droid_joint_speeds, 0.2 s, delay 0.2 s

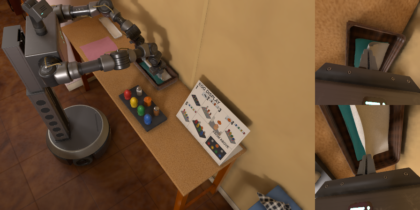R joints 96 4 -124 49 -56 21 32, 715 -140 64, 18 7 -98, 92 34 20, 2. L joints 99 -5 -123 63 -63 12 -89, 642 51 64, 18 7 -98, 92 34 19, 2. Torso joints 716. Camera 376 -1348 1486, 15 56 -82, 97 -25 1

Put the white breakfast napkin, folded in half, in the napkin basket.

[-0.09, -0.09, -0.09, -0.14, -0.06, 0.11, -0.05, 0.96, -0.11, 0.01, 0.01, -0.05, 0.04, 0.07, -0.03, 0.96, 0.000]
